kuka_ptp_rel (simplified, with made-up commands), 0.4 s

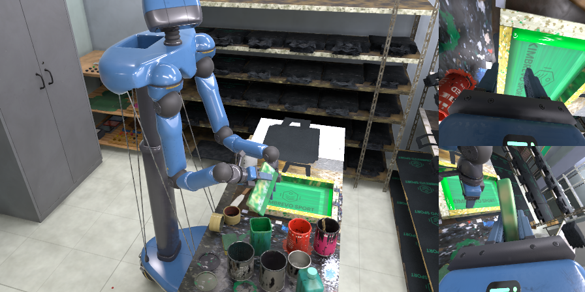R joints 27 -3 130 57 -90 81, 492 -216 338, 67 60 -44, 67 -24 70, 26. L joints -31 18 85 -1 -99 28, 494 -31 114, 7 -1 -100, 5 100 -1, 55. Torso joints 751. Base. Camera 667 -1416 1255, -25 81 -53, 96 28 -2

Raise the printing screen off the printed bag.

R: PTP_REL {A1 0.54, A2 0.01, A3 -0.19, A4 0.78, A5 0.02, A6 -0.39}
R: GRIP(0.0)
L: PTP_REL {A1 -1.91, A2 5.01, A3 -18.55, A4 0.61, A5 10.28, A6 3.76}
